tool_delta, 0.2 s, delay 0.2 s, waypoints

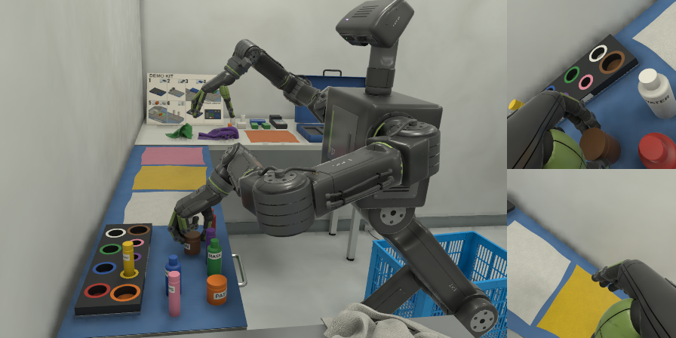R -115 262 1312, 0 100 0, -99 0 -17, 96, tips 15 -12 123, 21 106 124, 4 106 125, -13 107 122, -28 104 102. L -125 475 887, -1 100 0, 99 1 17, 33, tips 15 -21 124, 24 -69 126, 7 -69 125, -10 -40 60, -21 -40 54. Base. Camera 1321, 2 32 95, 100 -5 0

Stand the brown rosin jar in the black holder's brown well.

R500500500500500500500 L513482460499500500485t501489497i499506499m500506498r500499497l500500498 B500500500
